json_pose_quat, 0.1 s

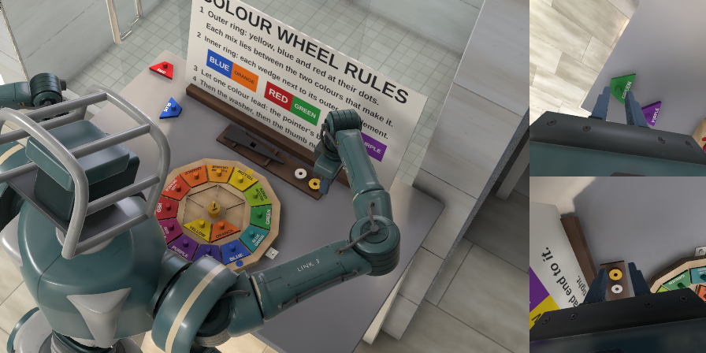R 532 -203 78, -1 2 -100, -100 -4 1, 38. L 267 362 47, 0 1 -100, 33 -94 -1, 27. Base. Camera -296 -528 1401, 47 28 -83, 56 -83 4
{"right": {"position": [0.532, -0.203, 0.078], "rotation": [0.001, -0.722, 0.692, 0.010], "gripper": 0.038}, "left": {"position": [0.267, 0.362, 0.047], "rotation": [0.004, -0.986, -0.168, -0.001], "gripper": 0.027}, "base": [0.000, 0.000, 0.000]}

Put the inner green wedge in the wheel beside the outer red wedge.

{"right": {"position": [0.543, -0.211, 0.066], "rotation": [-0.002, -0.707, 0.707, 0.000]}}
